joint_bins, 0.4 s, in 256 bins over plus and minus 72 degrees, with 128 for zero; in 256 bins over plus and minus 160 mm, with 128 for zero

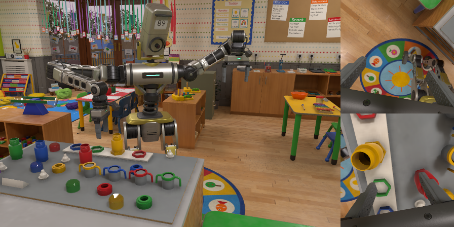R joints 113 68 -121 122 -87 77 -19, 363 -281 144, 0 1 -100, 94 -33 0, 78. L joints -1 118 20 105 123 -99 23, 337 386 370, 0 0 -100, 0 -100 0, 110. Torso joints 419. Base. Camera 1593 -222 571, -94 20 -27, 21 98 0

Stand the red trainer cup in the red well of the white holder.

124 133 128 105 130 129 113 180 128 128 128 128 128 128 128 255 128 128 128 128
